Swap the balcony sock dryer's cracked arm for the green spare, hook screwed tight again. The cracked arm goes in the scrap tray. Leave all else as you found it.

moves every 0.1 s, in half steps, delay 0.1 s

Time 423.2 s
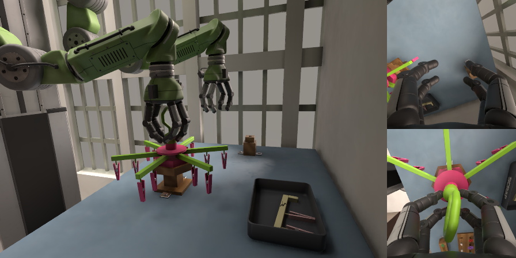C512 R480532379500600500591500458027t517478647i518521646m482508642r482492642e405487372 L519522443500600500576500565052t519534647i518466647m482466647r482534646e444477447

Rt501484500i500517500m500525504r500475504
R496498500t501483501i500518501m500527504r500474504
R496480500m500520501r500481501
R498458500r500488500
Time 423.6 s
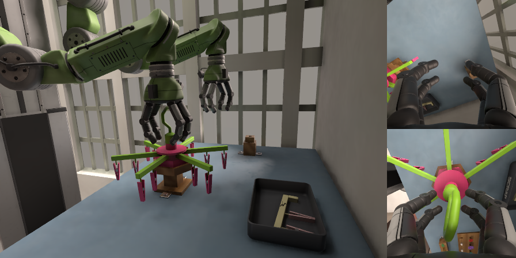C512 R480532379500600500591500458060t518462647i518537646m482532646r482468646e405487372 L519522443500600500576500565052t519534647i518466647m482466647r482534646e444477447

R498430500m500505500r500494500
R498412500m500502500
R498406500
R494416496m500501500
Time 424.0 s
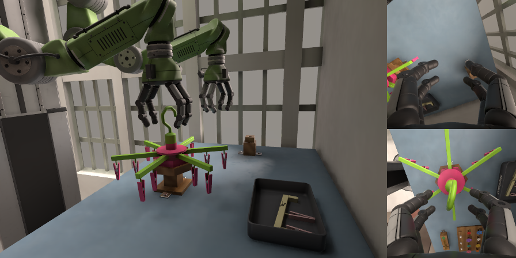C512 R480519379501600500591500458071t518456647i518543647m482543646r482457646e407483373 L519522443500600500576500565052t519534647i518466647m482466647r482534646e444477447

R480444480
R464472460
R446492436
R432500420
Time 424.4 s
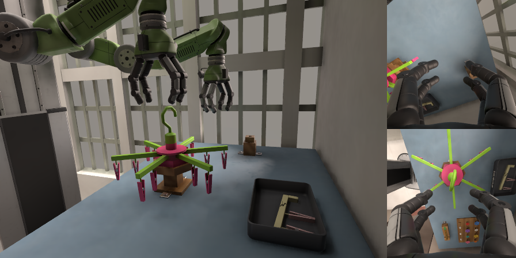C512 R477506376500600500591500458071t518456647i518543647m482544646r482456647e405472371 L519522443500600500576501565052t519534647i518466647m482466647r482534646e444477447

R422504410
R420502408
R422502410
R428504416
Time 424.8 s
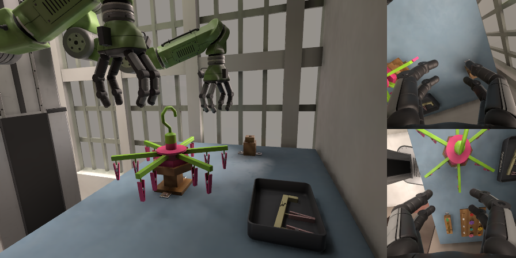C512 R462506358501600501591499458071t518456647i518543647m482544646r482456647e390472364 L519522443500600500576500565052t519534647i518466647m482466647r482534646e444477447

R454504446
hold
hold
hold
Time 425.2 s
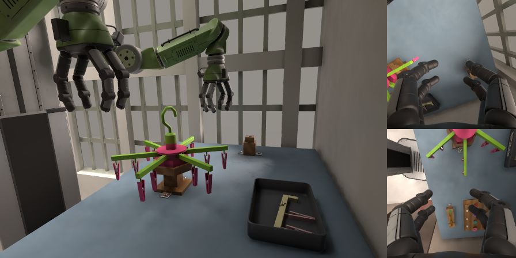C512 R452506347501600501591500458071t518456647i518543647m482544646r482456647e382472362 L519522443500600500576500565052t519534647i518466647m482466647r482534646e444477447

R498502500
hold
hold
hold
